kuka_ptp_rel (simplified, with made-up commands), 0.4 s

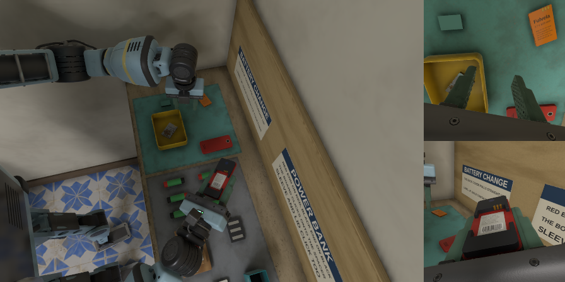R joints 18 8 -23 103 56 -21 114, 521 -34 168, 77 64 0, 59 -71 37, 46. L joints 57 28 -42 78 47 -100 94, 530 262 72, 0 0 -100, 91 -42 0, 49. Torso joints 501. Base. Camera 382 -185 797, 22 37 -90, 92 -39 7

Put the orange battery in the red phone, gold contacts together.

R: PTP_REL {A1 -0.03, A2 -0.03, A3 0.01, A4 0.04, A5 -0.06, A6 -0.02, A7 0.01}
R: GRIP(36.6)
L: PTP_REL {A1 9.02, A2 -8.77, A3 3.53, A4 -28.98, A5 -6.21, A6 8.45, A7 11.08}
